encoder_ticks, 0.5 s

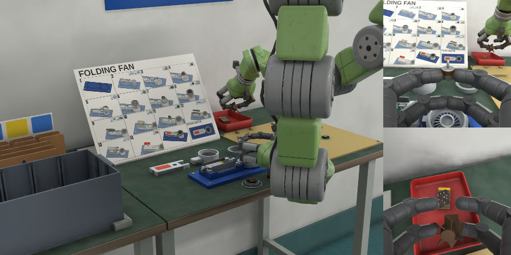R joints 12 17 26 54 151 64 -91, 727 -376 863, 63 -30 -72, -43 -90 0, 19, tips 18 -17 131, 18 18 130, -18 20 131, -18 -19 130. L joints -64 -15 17 73 61 63 2, 447 -110 855, 98 -22 0, -22 -98 0, 10, tips 19 13 131, 18 -12 131, -18 -6 130, -18 5 129. Torso joints 714. Base. Camera -369 913 1327, 68 -67 -31, -71 -70 -3
2184,2245,2343,2665,3771,2775,1012,19,18,-17,131,18,18,130,-18,20,131,-18,-19,130,1316,1872,2239,2883,2744,2760,2075,10,19,13,131,18,-12,131,-18,-6,130,-18,5,129,714,0,0,2048

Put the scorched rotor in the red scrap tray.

2184,2293,2269,2598,3789,2666,1070,19,18,-17,130,18,18,130,-18,-7,114,-18,8,114,1316,1874,2239,2881,2743,2760,2077,0,19,7,128,17,-1,124,-18,3,125,-18,-3,124,714,0,0,2048
